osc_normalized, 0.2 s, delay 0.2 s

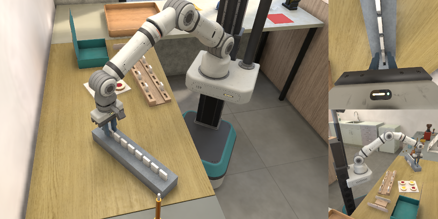R 685 -243 879, -1 0 -100, 94 -33 -1, 23. Base. Camera 1229 176 1612, -69 -26 -68, -39 92 4

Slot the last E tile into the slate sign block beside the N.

[-0.042, -0.011, 0.131, 0.000, 0.000, 0.000, 0.59, 0.000, 0.000, 0.000]
